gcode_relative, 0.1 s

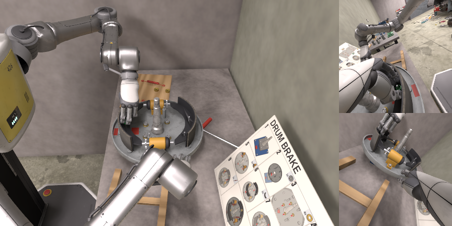R 632 -194 79, 0 1 -100, 17 99 1, 39, tips 31 105 101, 29 155 105, 5 166 110, -19 156 105. L 454 78 149, -16 -3 -99, -17 98 0, 21, tips 15 -32 134, 26 -69 135, 7 -70 136, -11 -44 71. Base. Camera 584 -663 804, 5 76 -65, 100 -6 0

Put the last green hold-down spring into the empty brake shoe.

T1 G91 G1 X0.0 Y0.0 Z0.0 A0.0 B0.0 C0.0 S36.8
T2 G91 G1 X-0.9 Y8.7 Z14.7 A0.0 B0.0 C0.0 S23.1
